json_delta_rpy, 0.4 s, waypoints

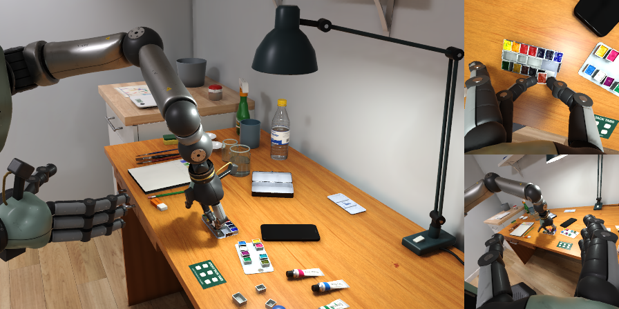R 568 -179 1057, 17 98 -7, 96 -18 -23, 126, tips 0 -75 145, 23 74 147, 0 74 147, -23 74 147. L 629 227 791, 8 29 -95, 80 -58 -11, 13, tips 0 16 144, 23 -92 138, 0 -14 146, -23 -93 137. Camera 983 -681 1375, -30 87 -38, 94 33 1

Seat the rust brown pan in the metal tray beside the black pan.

{"right": {"position": {"x": 0.1, "y": -0.1, "z": -0.1}}, "left": {"position": {"x": 12.1, "y": -1.8, "z": 1.8}, "rotation": {"roll": -7.6, "pitch": 13.0, "yaw": -6.0}, "grip": 0.00, "thumb": {"thumb_x": 0.0, "thumb_y": -1.8, "thumb_z": -0.7}, "index": {"index_x": 0.0, "index_y": -4.4, "index_z": -3.7}, "middle": {"middle_x": 0.0, "middle_y": 3.4, "middle_z": -1.8}, "ring": {"ring_x": 0.0, "ring_y": 0.1, "ring_z": 0.1}}}
